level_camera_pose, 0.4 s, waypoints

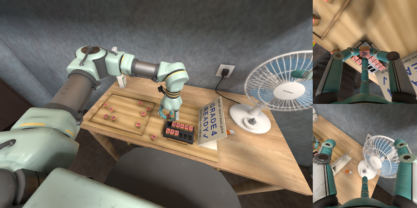R 419 158 238, -11 41 91, 99 15 6, 142, tips 0 -82 147, 71 41 147, -71 41 147. L 64 458 345, -1 100 0, 47 0 88, 22, tips 0 20 147, 18 -11 147, -14 -8 145. Base. Head 16 47. Camera 547, 0 73 68, 100 0 0
R605540310489541591599515506142t500500500i500500500m500500500 L516615336499600500547500588022t500500500i500500500m500500500 B500500500 E500500

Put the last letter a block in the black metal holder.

L531616320500600500484500599007t500496498i497505498
